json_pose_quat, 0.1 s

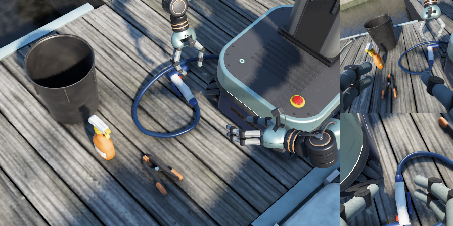R 260 -250 202, 11 48 -87, 95 -29 -4, 52, tips 0 -35 145, 12 34 146, -12 34 146. L 423 85 392, 10 -88 -47, -95 6 -32, 72, tips 0 45 146, 12 -44 147, -12 -44 147. Camera 980 348 1388, -38 -37 -85, -71 71 1
{"right": {"position": [0.260, -0.250, 0.202], "rotation": [0.169, -0.781, -0.570, -0.193], "gripper": 0.052, "thumb": [0.000, -0.035, 0.145], "index": [0.012, 0.034, 0.146], "middle": [-0.012, 0.034, 0.146]}, "left": {"position": [0.423, 0.085, 0.392], "rotation": [0.267, 0.525, -0.679, 0.439], "gripper": 0.072, "thumb": [0.000, 0.045, 0.146], "index": [0.012, -0.044, 0.147], "middle": [-0.012, -0.044, 0.147]}}

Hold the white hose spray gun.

{"right": {"position": [0.260, -0.250, 0.181], "index": [0.012, 0.034, 0.147], "middle": [-0.012, 0.034, 0.147]}, "left": {"position": [0.423, 0.086, 0.372]}}
